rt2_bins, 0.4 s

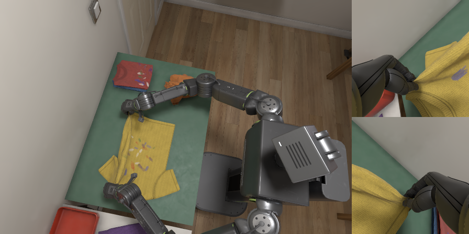R 686 -176 92, 4 0 -100, 100 0 4, 0, tips 13 31 104, 19 43 106, 7 42 105, -10 38 103, -23 39 92. L 652 198 77, 4 0 -100, -100 -1 -4, 0, tips 13 -30 105, 18 -42 105, 5 -43 106, -11 -39 103, -23 -40 92. Base. Camera 428 200 1155, 1 -36 -93, -98 -20 7

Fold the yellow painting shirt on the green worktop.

0 121 127 153 127 123 128 255 128 128 128 128 128 128 128 128 128 128 128 128 128 128 128 127 128 147 128 122 128 255 128 128 128 128 128 128 128 128 128 128 128 128 128 128 128 128 128 128
